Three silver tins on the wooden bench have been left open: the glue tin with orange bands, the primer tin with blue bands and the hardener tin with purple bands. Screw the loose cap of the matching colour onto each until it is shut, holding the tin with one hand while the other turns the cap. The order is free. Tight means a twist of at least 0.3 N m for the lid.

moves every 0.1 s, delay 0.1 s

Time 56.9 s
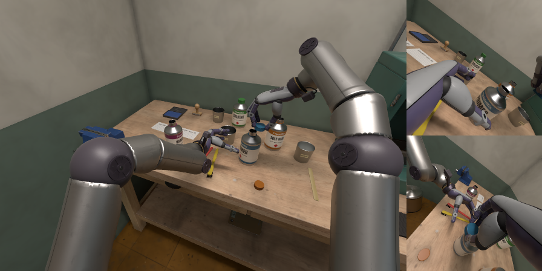C536 R547587383496600501412496547030t517528637i524573638m506575638r487568634 L522615395592534521522500402106t517512636i528385637m506384638r482384634

hold
R500500500500500499500
R500500500
hold
hold
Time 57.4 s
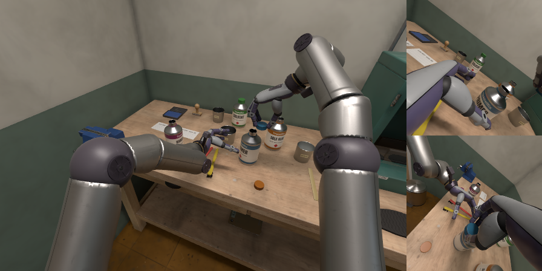C536 R547587383500600500411500546030t517528637i524573638m506575638r487568634 L522615395592534521522500402106t517512636i528385637m505384638r482384634

hold
L512503503
L524507506
L533512507
L536513508
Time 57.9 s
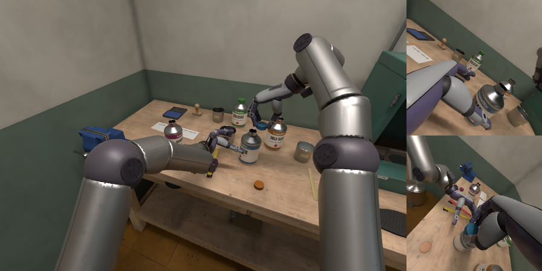C536 R547587383500600500411500546030t517528637i524573638m506575638r487568634 L531617397592534521522500402106t517512636i528385637m505384638r482384634

L538514508
L534513507
L528511506
L519507504
L508503502
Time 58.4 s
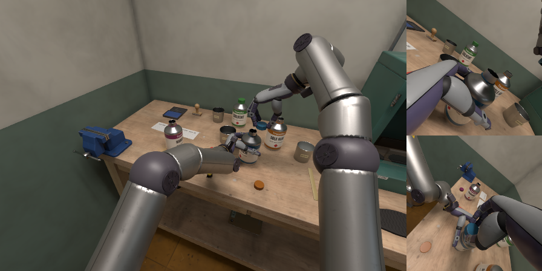C536 R547587383500600500411500546030t517528637i524573638m505575638r487568634 L548624400592534520522500402106t517512636i528385637m505384638r482384634

L503501501
Rt503519495m500492497 L501500500
hold
hold
hold
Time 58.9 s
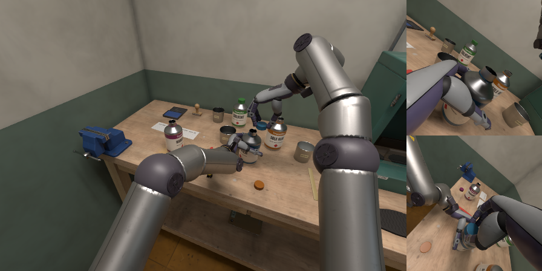C536 R547587383500600500411500546030t518528637i524573638m506575637r487568634 L549624401592534521522500402106t517512636i528385637m505384638r482384634

Lt500495501i500505501m500505500r500505500
hold
Li499506501m500505500r500505500
Lt500494500i500505500m500505500r500505500
Lm500505500r500505500
Lt500495500i500503500m500505500r500505500
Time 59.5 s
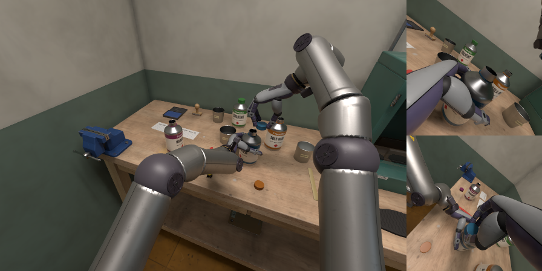C536 R547587383500600500411500546030t518528637i524573638m506575637r487568634 L549624401592534521522500402096t517505637i528393638m505391638r483391634

Lt500495500i500504500m500505500r500505500
Lt500495500m500505500r500505500
Lt500495500i500504500m500505500r500505500
Lt500495500i500503500m500505500r500505500
Lt500495500i500503500m500505500r500505500
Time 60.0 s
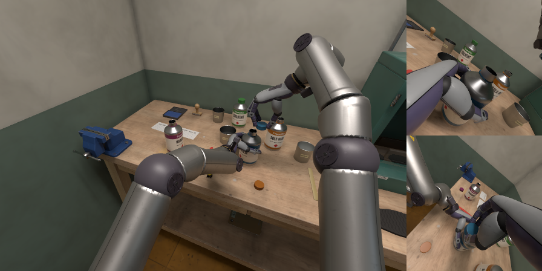C536 R547587383500600500411500546030t518528637i524573638m506575637r487568634 L549624401592534521522500402081t517497637i527399638m506399638r484399634

Lt500495500i500503500m500505500r500505500
Lt500495500i500503500m500505500r500501500
Rt501519495 Lt500501500i500503500m500501500
L500500500t500499500i500499500
Lt500486500i500506500m500504499r500502500
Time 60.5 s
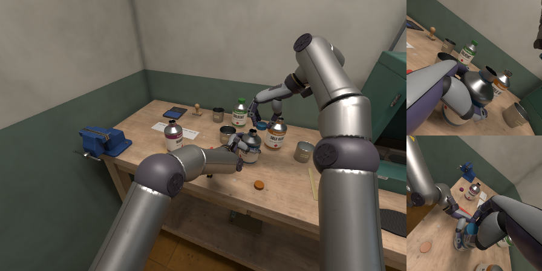C536 R547587383500600500411500546030t518528637i524573638m506575637r487568634 L549624401592534521522500402076t517495637i527402638m505403638r484401634

Lt501471498i499513500m500508499r500504500
Lt502463495i499519500m500512499r500506500
L500495500
L500485500t501465494i499519499m500514498r500507500
L497477494500497499500
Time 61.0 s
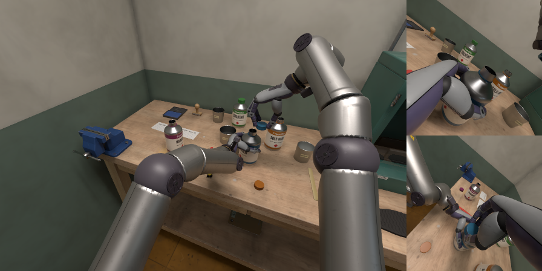C536 R547587383500600500411500546030t517528637i524573638m506575637r487568634 L549623400592534521522500402070t517490637i527404638m505403638r484401634

L493477483500492500500
L490485471500488500500
L489494464500486501500
L494500466499486501500
L506501475499487501500
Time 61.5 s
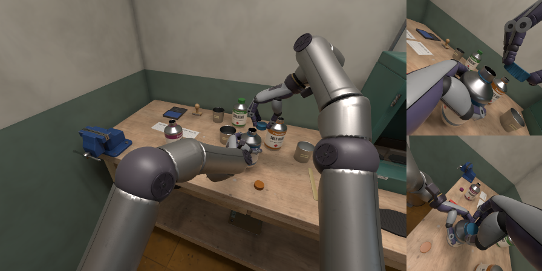C536 R547587383500600500411500546030t517528637i524573638m505575637r487568634 L544615388586533538540500408070t516490636i527405638m505404638r484401634

L513502486500489501500
L514501497500492501500
L510501502500495501500t504465494i499517499
L506499502
L502500501
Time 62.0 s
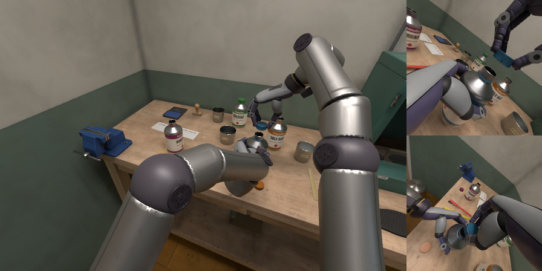C536 R547587383500600500411500546030t517528637i524573638m505575637r487568634 L550616384579534551554500416070t516490636i527405638m505404638r484401634

hold
Rt500519495
hold
hold
R499507499
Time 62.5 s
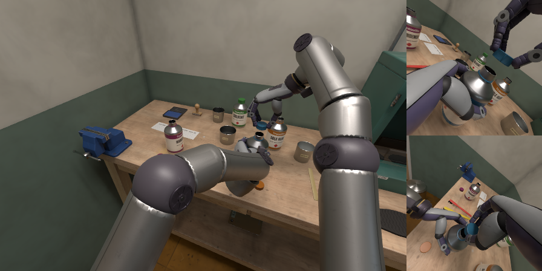C536 R547587383500600500411500546030t516528637i524573638m505575638r487568634 L550616384579534551554500416070t517490636i527404638m505404638r484402634

R499513498
R499512497
R499509498
hold
hold
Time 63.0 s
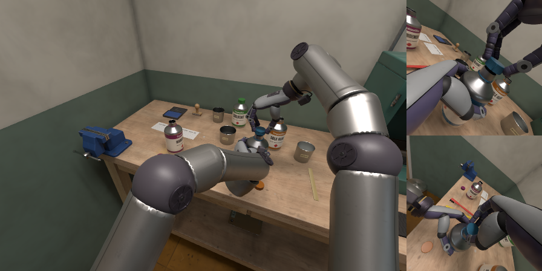C536 R547592382500600500411500546030t516528637i524573638m506575638r487568634 L550616384579534551554500416070t517490636i527404638m506404638r484402634

R500500500500501500500
hold
hold
hold
R500502500
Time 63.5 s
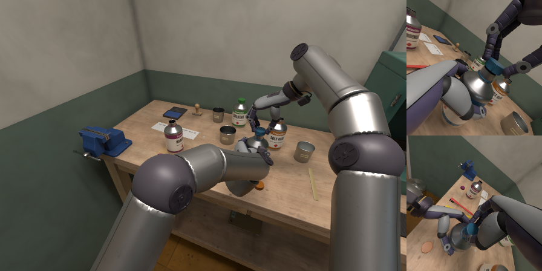C536 R547592382500600500412500547030t516528637i524573638m505575638r487568634 L550616384579534551554500416070t517490636i527404638m506404638r484402634

R499504500
R500504500
R500504500t502518495
R500504500
R500504500
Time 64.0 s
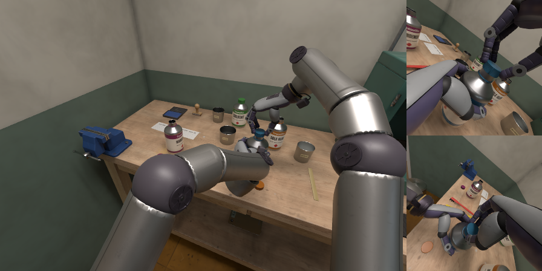C536 R547594382500600500412500547030t516527637i524573638m505575638r487568634 L550616384579534551554500416070t517490636i527404638m506404638r484402634

R500504500
R500505500
R500505500
R500504500
R500503500
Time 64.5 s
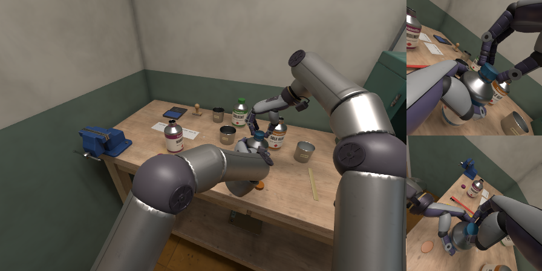C536 R547596382500600500412500547030t516527637i524573638m505574637r487568634 L550616384579534551554500416070t517490636i527405638m506404638r484402634

hold
R500500500 L500499500
hold
hold
hold
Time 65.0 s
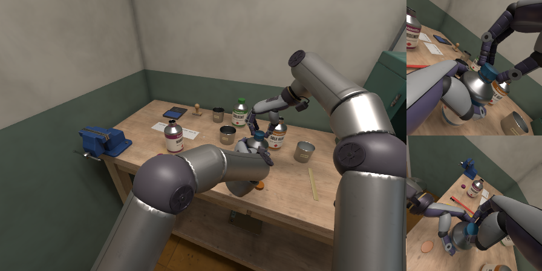C536 R547596382500600500412500547030t516527637i524573638m506574637r487568634 L550616384579534551554500416070t516490636i527405638m505404638r484402634

hold
hold
R499500500500513500500
R499501500500526500500
R499500500500535499500t503519496
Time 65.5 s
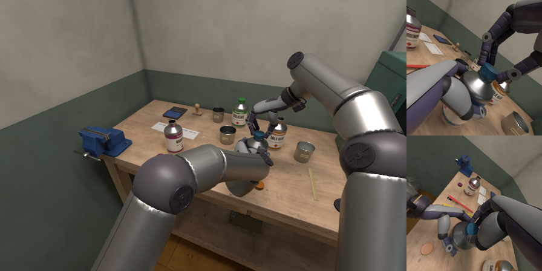C536 R546596382500600500422500563030t516527637i524572638m506574637r487568634 L550616385579534551554500416070t516490636i527405638m506404638r484402634

R500501501500540499500
R500500500501541499500
R500501501501539500500
R498500501501538500500 L499499500
R499500501501538499500
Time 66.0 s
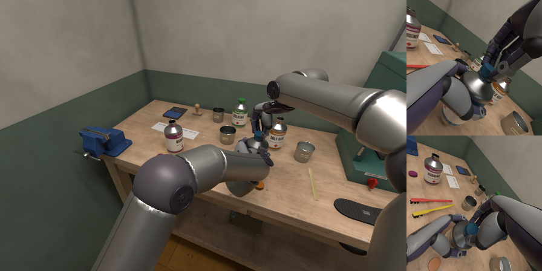C536 R546596383500600499485501599030t517527637i524572638m505574637r487568634 L550616384579534551554500416069t516490636i527405638m505404638r484402634

R499500502501539499500
R500501502501541499500
R500501502500546499500
R501501502500550499500
R501500502500551499500
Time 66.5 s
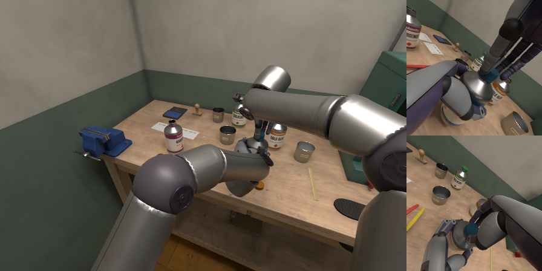C536 R546596383499600499561501579030t516527637i524572638m505574637r487568634 L550616385579534551554500416069t517490636i527405638m505404638r484402634

R502500502500550499500
R502501502500544499500
R501501501500538499500
R501500501500531498500
R501500500499523499500
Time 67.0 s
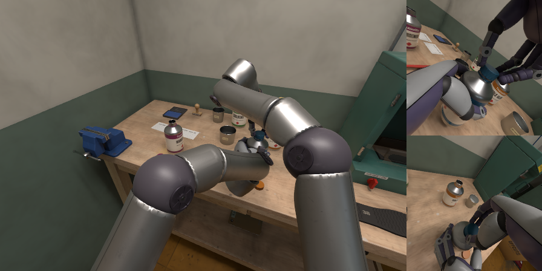C536 R547596384499600500599501515030t516527637i524572638m506574637r487568634 L550616385579534551554500416069t517490636i527404638m505404638r484402634

hold
R500501500500503499500
R500500500500501499500
Rt504520495
hold
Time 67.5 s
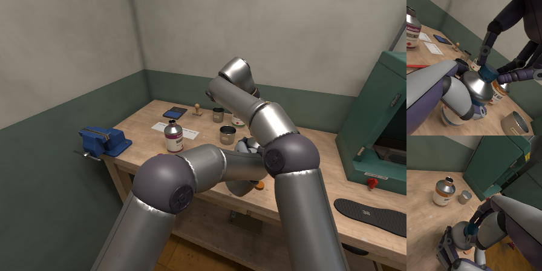C536 R547597384499600500600501505030t516527637i524572638m506574637r487568634 L550616385579534551554500416069t517490636i527404638m506404638r484402634

Rt503512498i499493498m500496499
Rt500502500i500499500m500499500
Rt500499500i500501500m500501500r500501500
Rt500499500i500502500m500502500r500502500
R500501499500497500500t500499500i500502500m500502500r500503500
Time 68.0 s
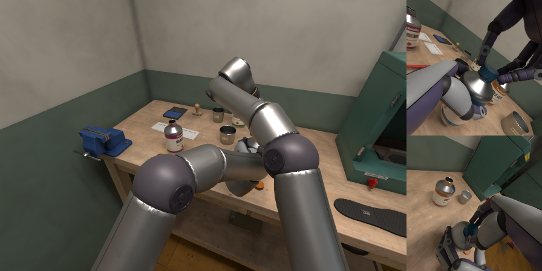C536 R547596384500600500600500505034t516525637i524574638m506576638r487569634 L550616385579534551554500416069t517490636i527404638m505404638r484402634

R501503497500490500500t500498500i500503500m500503500r500503500
R501504495500483500500t500493499i501508500m500507500r499510500
R501503496500476500500t501493499i501508500r499511500
R500501499500468501500t501496499m500504500r499511500
R501500500501459501500t501500500
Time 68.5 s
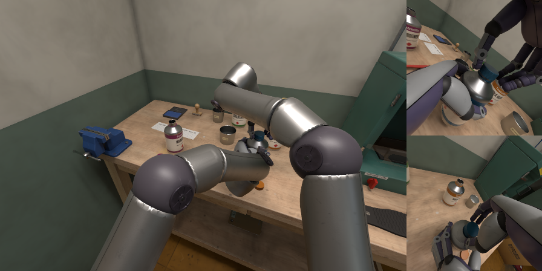C536 R548598383500600499594500535047t516518637i525582638m505583638r486580634 L550616384579534551554500416069t517490636i527405638m506404638r484402634

R501499500501453501500
R500499500500450501500
R500500501500451501500t500501500
R501499501501455502500
R501499502501458502500
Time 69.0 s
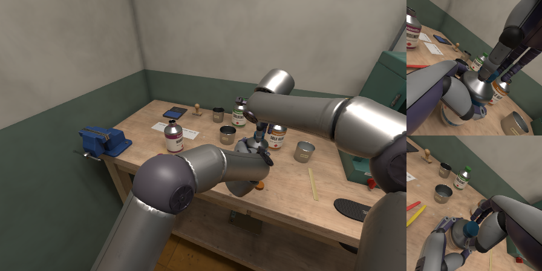C536 R547598383500600499524501597047t517520637i525583638m505583638r485584634 L550616384579534551554500416069t517490636i527405638m506404638r484402634

R501499502501462501500
R501499502501464501500
R500499502500464501500 Lt501466495i500517499r500506500
R500499502500462501500 Li500517500r500506500
R499499501500460501500 Li500517500r500506500
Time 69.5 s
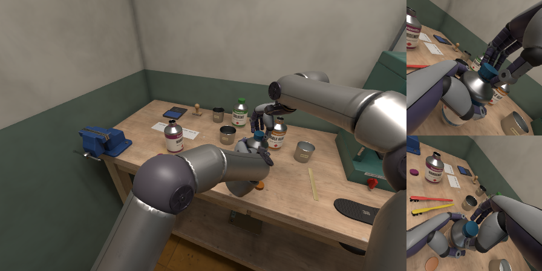C536 R548598384500600499462501592047t517520637i525583638m506583638r485584634 L550616384579534551554500416069t517490636i527405638m506404638r484402634

R498499501500461501500 Li500517500r500506500
R498499501500467501500 Li500518499r500506500
R499500501500474501500 Li500518499r500506500
R499501501499480501500 Li500517499r500506500
R500500500499486501500 Lt503465495i500517499r500506500
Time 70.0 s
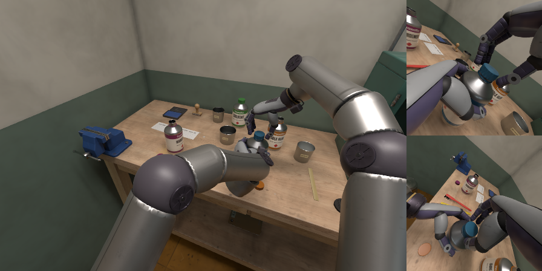C536 R547598384500600500414500551047t517520637i525583638m506583638r485584634 L550616384579534551554500416070t516490636i527405638m506404638r484402634

R500500500 Li500517499r500506500
Li500517500r500506500
Li500517500r500506500
Li500517500r500506500
Rt500505500i499494500m500495500r501494500 Li500517499r500506500
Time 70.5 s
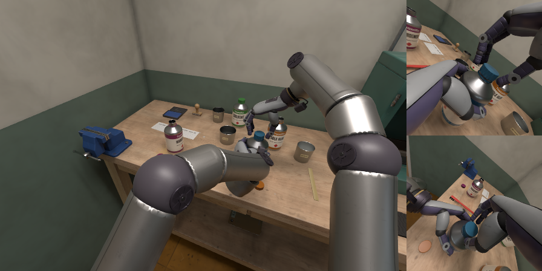C536 R547598384499600500411499546047t517520637i525583638m505583638r485584634 L550616384579534551554500416070t516490636i527404638m505404638r484402634

Li500517499r500506500
Ri499494500m500495500r501494500 Li500517499r500506500
Rt500504500i499494500m500495500r501494500 Li500517499r500506500
Rt500499500i499494500m500495500r501494500 Li500517500r500506500
Ri499494500m500495500r501494500 Li500517500r500506500
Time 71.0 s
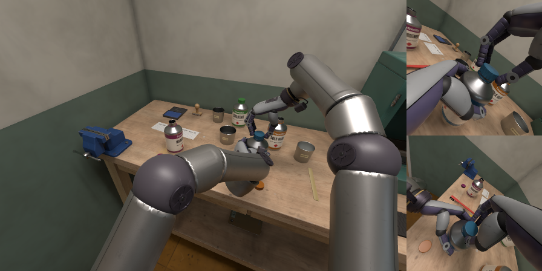C536 R547598384499600500411500546034t517524637i525574638m505575638r486574634 L550616384579534551554500416070t516490636i527405638m505404638r484402634

Ri500499500m500495500r501494500 Li500517500r500506500
Rm500495500r501494500 Li500517499r500506500
Rm500495500r501494499 Li500517499r500506500
Rm500495500r501494499 Li500517499r499506500
Rm500498500r501494500 Li500517499r499506500
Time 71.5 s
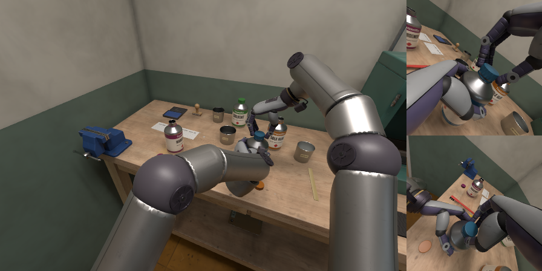C536 R547598384499600500411499546033t517522637i524574639m505569638r487566634 L550616384579534551554500416070t516490636i527405638m506404638r484402634

Rt500511498i499492498m500498499r500499500 Li500517500r499506500
Rt501518497i499489497m500497498r500502500 Li500516500r499506500
Rt501519496i499489496m500496497 Lt504465495i500516500r499506500
R500500500500507500500t502521495i499487496m500494497 Li500517499r499506500
R501500500500519500500t502523494i499485495m500493497 Li500517499r499506500
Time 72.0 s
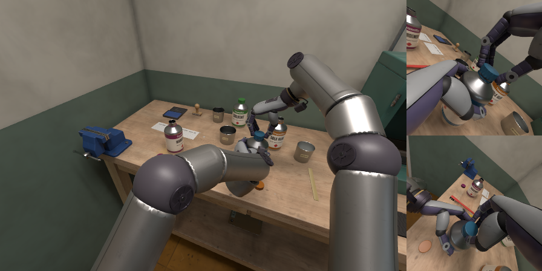C536 R547598384499600500412500547029t516525637i524572638m505568637r487565634 L550616384579534551554500416070t517490636i527404638m506404638r484402634

R501500499500530500500t503524493i499484495m500492497 Lt503465495i500517499r499506500
R501500499500539499500 Li500517499r499506500
R502500499500542499500t505529491i498481494m500491496 Li500517500r499506500
R501500498501540499500t505531490i498479493m500490496 Li500517500r499506500
R500500498501537499500t505531490 Li500516500r499506500
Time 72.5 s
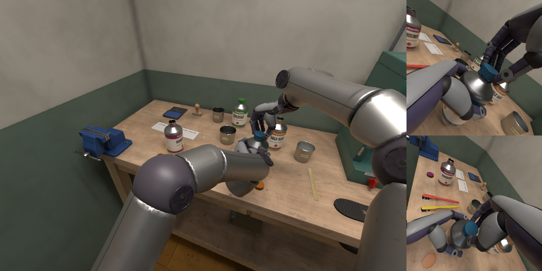C536 R548598384499600499457501590027t515526636i524572638m505568637r487565634 L550616384579534551554500416070t517491636i527405638m506404638r484402634

R499500498501537500500 Li500517499m499513498r499506500
R500501499500537500500 Li500517499m499513498r499506500
R500500498500535499500 Li500517499m499513498r499506500
R500500499500530499500 Li500516499m499513498r499506500
R500500499500525499500 Li500516500m499513498r499506500
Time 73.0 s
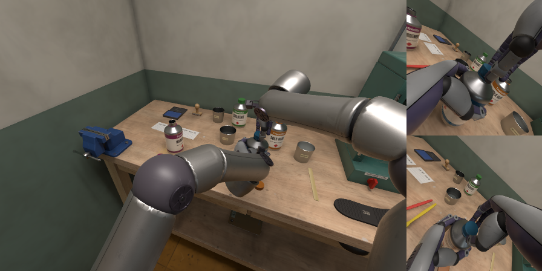C536 R548598383498600500528500596027t515527636i524573638m505568637r487565634 L550616384579534551554500416069t517491636i526405638m506404638r484402634

R500501499499523499500 Li500516500m499513498r499506500
R499501499499523500500 Li500516500m499513498r499506500
R499501499499524500500 Li500517499m499513498r499506500
R500500499499523499500 Li500517499m499513498r499506500
R499500499499523499500 Li500517499m499513498r499506500
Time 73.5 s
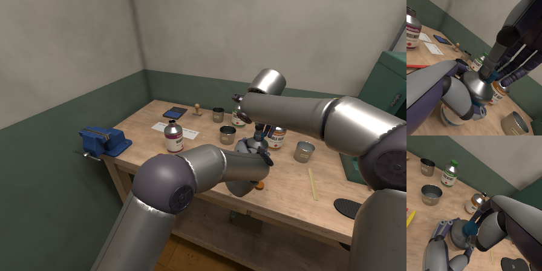C536 R548598382499600500566500575027t514527636i524572638m506569637r487565634 L550616384579534551554500416069t517491636i526405638m505404638r484402634

R499500499500523500500t508531490 Li500516499m499513498r499506500
R499500499500523500500 Lt504465495i500516500m499512498r499506500
R500500499499523500500 Li500515500r499506500
R500500499499523500500 Li500515500r499506500
R499500499499522500500t512531490m500489495 Li500516499m499512498r499506500
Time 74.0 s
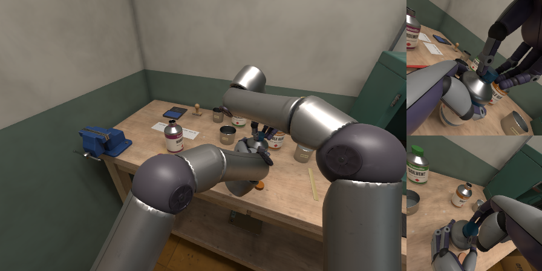C536 R548598382499600501591501541027t511527636i524572638m505569638r487565634 L550616384579534550553500415068t516490636i526406638m505405638r484402634

R499500499499516500500 Li500516499m499512498r499506500
R499500499499511500500t515531490m500488495 Li500515499m499512498r499506500
R500500499499509500500 Li500515500r499506500
R500500500500500500500t517531490 L500499500500500500500i500514500r499506500
Lt505465495i500515500r499506500
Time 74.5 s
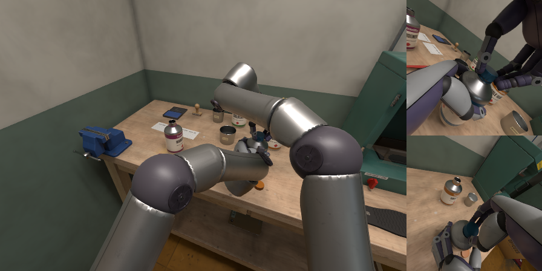C536 R548598382499600500597501524027t510527636i524571638m506569638r487565634 L550616384580534549553500415068t516490636i526406638m506405637r484402634

Li500515499m499512498r499506500
Rt516532489 L500500500500498500500i500516499m499512498r499506500
Li500516499m499512498r499506500
Rt514528492i498481494m500489495 L500500500500498500500i500515500r499506500
Rt507513498i499491498m500495498 Li500515500r499506500
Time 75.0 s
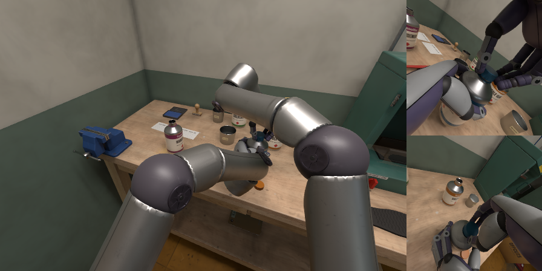C536 R548598382499600501596501528027t512527636i524572638m506569638r487565634 L550616384580534549552500415068t516490636i526406638m505405637r484402634

R500500500500501500500t500499500i500501500m500501500 Li500515500m499511499r499506500
Rr500501500 Li500515499m499511498r499506500
Rt501499500i500502500m500502500r500502500 Li500515499m499512498r499506500
R500491500t501499500i500502500m500502500r500503500 Li500516499m499512498r499506500
R500479500t501497500i500504500m500504500r500505500 Li500515500r499506500
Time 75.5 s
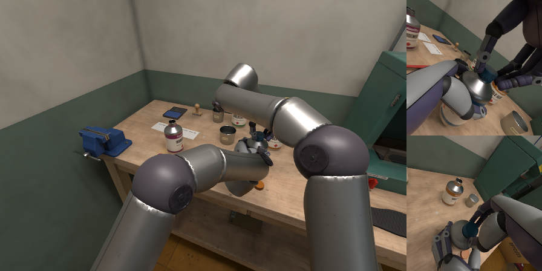C536 R548598382499600501596501527032t510524636i524574638m505571638r487566634 L550616384580534550553500415068t518490636i526406638m505405638r484402634

R504470503503498503500t504493500i501509500m500511500r499514500 L493499497500502500500i500515500r499506499
R510468507506494506500t504489500i501513500m500515500r498520500 L485498495500506500500i500515500r499506499
R516469511510491508500t504487500i502516500m500516500r498517501 L485497505500510500500i500516499m499512498r499506500
R520474516512490509500t502485501i502517500m500518500r498519500 L491498521500513500500i500516499m499512498r499507500
R524476518512490510500t501484501i502518500m500519500r498519500 L500499533500515500500t502465494i501516499m499512498r499507500
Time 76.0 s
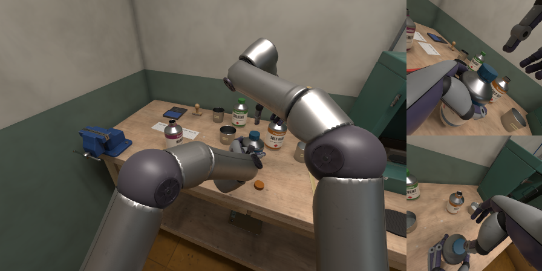C536 R552582386489599511593506537061t515512636i526590638m505588638r485587634 L546615385585534541544500410068t518490636i526406638m505405638r484403633

R524478519512490510500t501485501i502517500m500519500r498519499 L508499537500515500500t502465495i501515500r499506500
R526482520513489510500t501484499i501513500m500518500r499516500 L509505531500512500500i501515500r499506500
R527487522513489510500t501489498 L505514520500508500500i501515500r499506500
R528495523512490510500i501506498r499507500 L503516509500504500500i501516499m499512498r499506500
R529503524513490510500r500505500 L501514504t501465494i501516499m499512498r499506500
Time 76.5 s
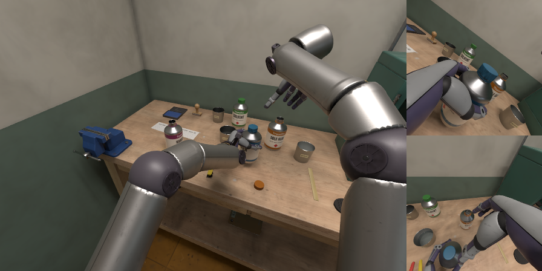C536 R566573399465589529580512558105t517488636i528612638m506615638r483613634 L549620399591535521523500403068t518490637i526405638m505405637r484403634

R528511523513489510500 L500508501i501516499m499512498r499506500
R527517522512489510500 L500504500i501515500r499506500
R525521521512490510500 L500501500i501515500r499506500
R525525520513491510500 Li501515500r499506500
R523528519512491510500 Lt502466495i501516500r499506500
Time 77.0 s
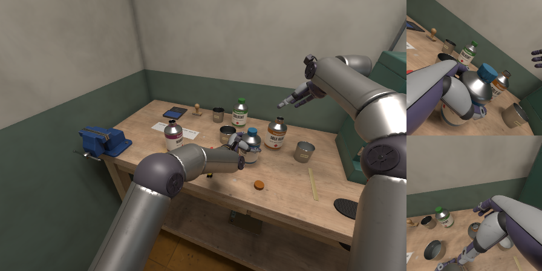C536 R580581411443573538564510576105t517487636i528615637m505615638r482616634 L549623400591534522523500403068t517490636i526406638m505405637r484402634

R523529518512490510500 Li501516500r499506500
R521529517512490510500 Li501516500r499506500
R520527516511491510500 Li501516499m499512498r499506500
R514522513509492508500 Li501516499m499512498r499506500
R510517509507494506500 L500499500i501516499m499512498r499506500
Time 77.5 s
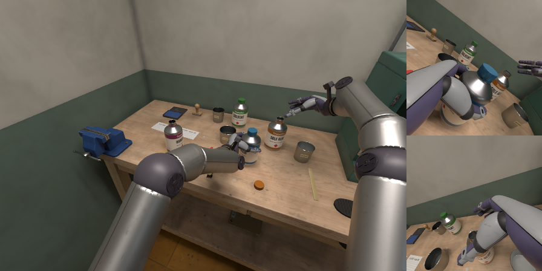C536 R589594420426554540549503587105t517487636i528615637m505615638r482616634 L549623400591534522523500403068t517490636i526406638m505405637r484402634

R505509504 Li501515500r499506500
R503506502501499502500 Li501515500r499506500
R500501501 Li501515500m499512499r499506500
Li501516499m499512498r499506500
Li501516499m499512498r499506500
